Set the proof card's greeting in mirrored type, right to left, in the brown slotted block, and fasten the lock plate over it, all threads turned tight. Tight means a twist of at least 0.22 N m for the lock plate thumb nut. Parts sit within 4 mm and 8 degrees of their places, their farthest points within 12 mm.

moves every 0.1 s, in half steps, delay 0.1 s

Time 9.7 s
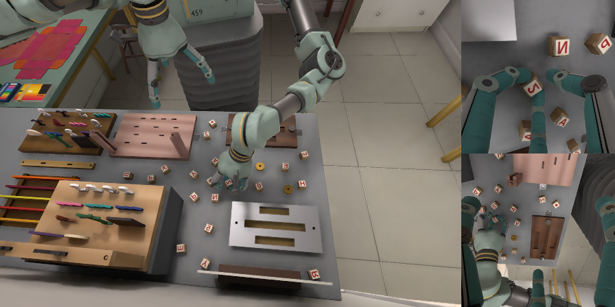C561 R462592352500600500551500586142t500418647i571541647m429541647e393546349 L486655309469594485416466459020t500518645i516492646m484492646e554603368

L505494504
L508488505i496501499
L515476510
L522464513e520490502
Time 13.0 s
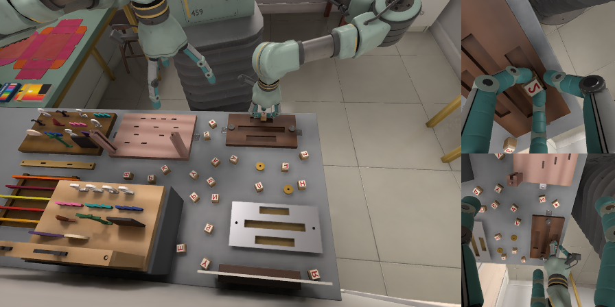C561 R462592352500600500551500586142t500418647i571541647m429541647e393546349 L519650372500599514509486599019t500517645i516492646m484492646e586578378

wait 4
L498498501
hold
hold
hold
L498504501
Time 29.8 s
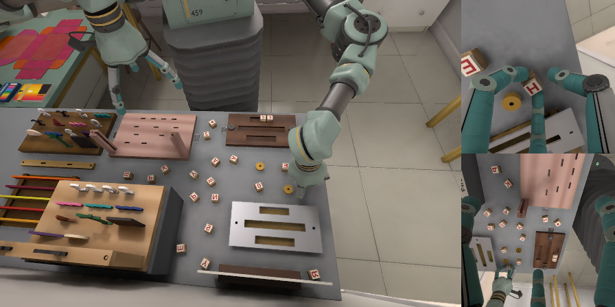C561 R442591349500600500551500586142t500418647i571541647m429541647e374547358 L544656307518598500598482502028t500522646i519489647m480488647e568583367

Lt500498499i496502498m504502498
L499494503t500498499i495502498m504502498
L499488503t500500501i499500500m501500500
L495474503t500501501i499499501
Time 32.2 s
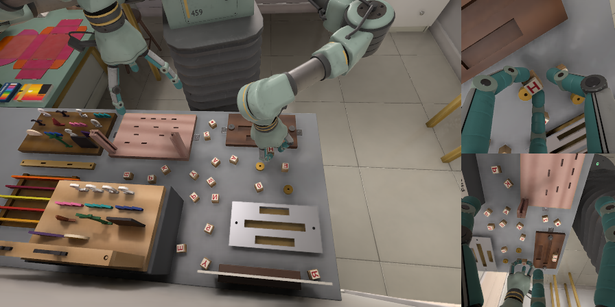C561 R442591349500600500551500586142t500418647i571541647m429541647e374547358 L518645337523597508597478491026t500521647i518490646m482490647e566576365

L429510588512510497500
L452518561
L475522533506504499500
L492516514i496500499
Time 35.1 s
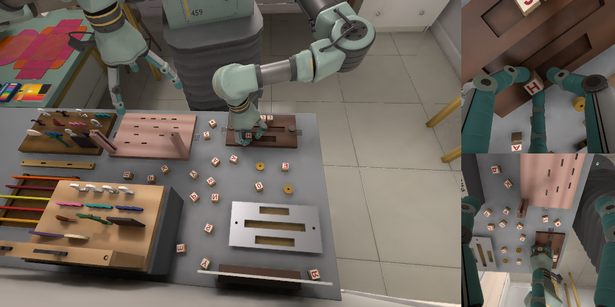C561 R442591349500600500551500586142t500418647i571541647m429541647e374547358 L507653350521598498597479486030t500524647i519488646m481488646e562584365

L505496501i503497499m497497499
L505488501i503499500m497500501
L504478502i503500501m498502501
L500470500500502500500
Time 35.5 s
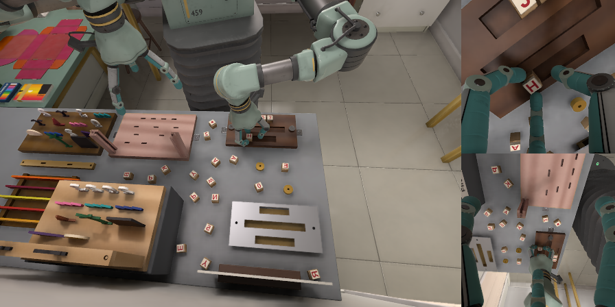C561 R442591349500600500551500586142t500418647i571541647m429541647e374547358 L507652350521598498597479486038t500527647i522485645m477485646e563583365

L496466498500506500500
L489468490498528504500
L485476483496558509500
L480486477494582513500
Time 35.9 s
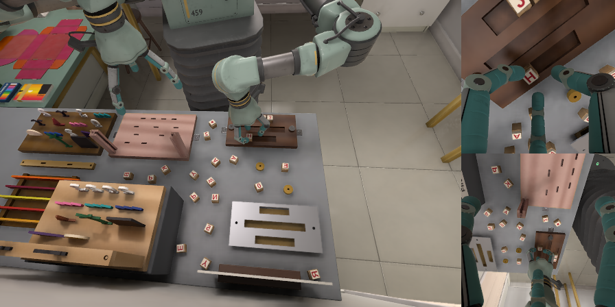C561 R442591349500600500551500586142t500418647i571541647m429541647e374547358 L506647349520598497596480480038t500527647i523486646m477486646e563580365

L478492474491594512500
L478496474487598510500
L477498472483600507500
L477498472479600503500
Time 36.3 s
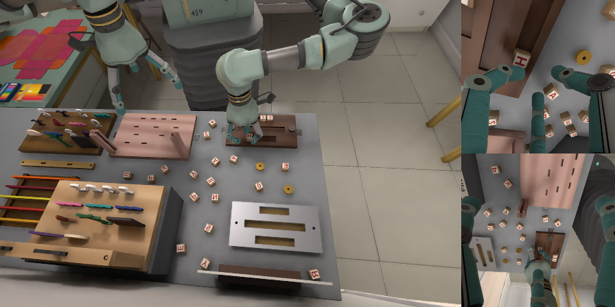C561 R442591349500600500551500586142t500418647i571541647m429541647e374547358 L501645343505598482566483426038t500527647i523486646m477486646e567576366

L477500472474598499500
L477500472471596494500
L477504472467596492500
L479508475466590490500
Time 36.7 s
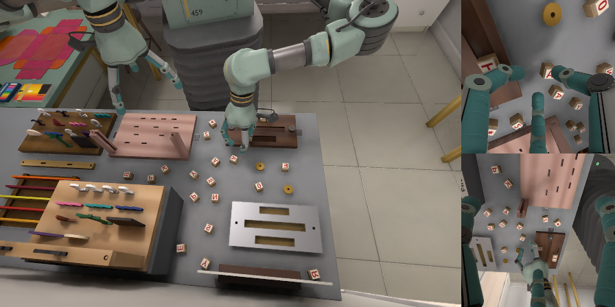C561 R442591349500600500551500586142t500418647i571541647m429541647e374547358 L497646337491595470517471406038t500527647i523486646m477486646e569575367

L484512481468580489500
L490514487473562490500
L496512493480542493500
L499508498488522495500
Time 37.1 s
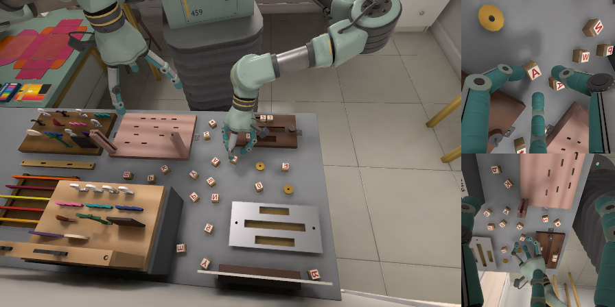C561 R442591349500600500551500586142t500418647i571541647m429541647e374547358 L492648332477588458463453420038t500527647i523486646m477486646e572575368

hold
hold
hold
L497508495
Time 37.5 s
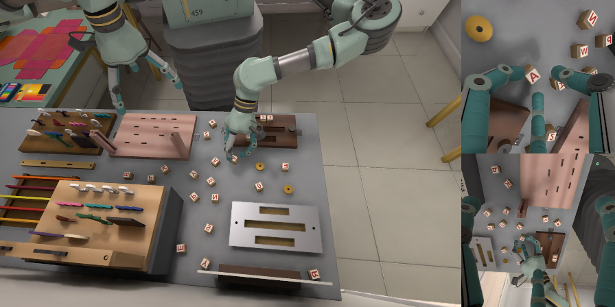C561 R442591349500600500551500586142t500418647i571541647m429541647e374547358 L492649332476587457458450424038t500527647i523486646m477486646e572575368

L494520490498498501500
L493528488
L495526491500498500500t500496500i497503500m503502500
L501516497t500495500i496503500
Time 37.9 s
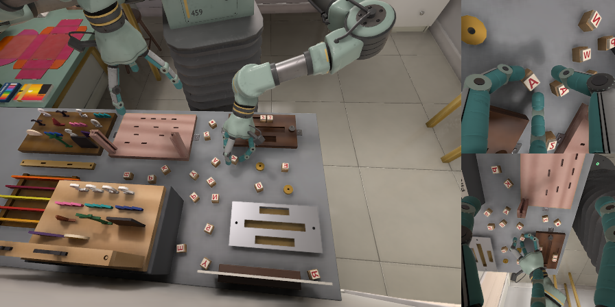C561 R442591349500600500551500586142t500418647i571541647m429541647e374547358 L491654330476587456458450424037t500527647i523486646m477487646e570579368

Lt500495500m504502500
Lt500498500i499501500m501501500
Lt500496499i496503499m504503499
Lt500498500i498501500m502501500
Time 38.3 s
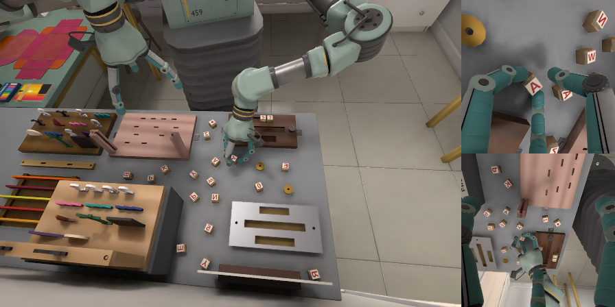C561 R442591349500600500551500586142t500418647i571541647m429541647e374547358 L491655330476587456459450424028t500522646i520489646m480489646e570580368

Lt500497499i497502499m503502499
L500494504t500498499i496502498m504502498
L501488506t500501500i499500500m501500500
L506476510m501500501
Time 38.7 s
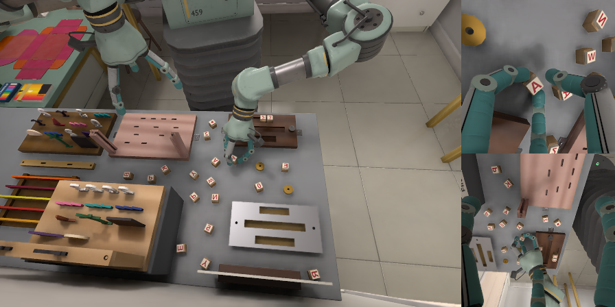C561 R442591349500600500551500586142t500418647i571541647m429541647e374547358 L491654330476587456459450424025t500519646i519491646m481490646e570580368

L509464516i499499501m501499501e511474503
L510458517e514468504
L508458518i498500500m502500500e511468503
L505472513m503500500e508478502
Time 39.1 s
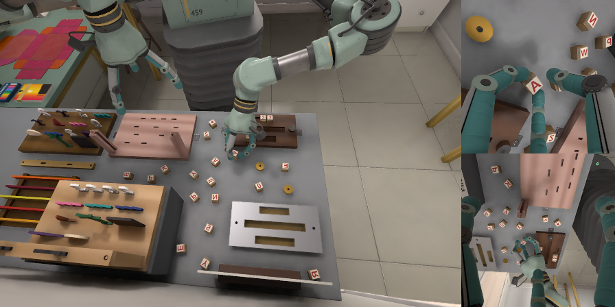C561 R442592349500600500551500586142t500418647i571541647m429541647e374547358 L493648333476587456459450424027t500521646i519489647m481489647e573574368

hold
Li497500499
Lm503501499
hold
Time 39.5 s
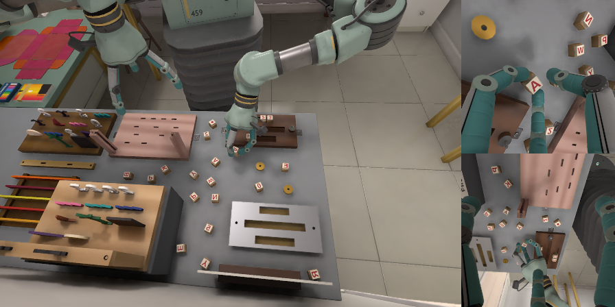C561 R442591349500600500551500586142t500418647i571541647m429541647e374547358 L493646333476587456459450424026t500521646i519489647m481489648e573573369

L502496503m503501498
L507490508500506500500
L513484513501516497500
L526484524502540496500i497501499
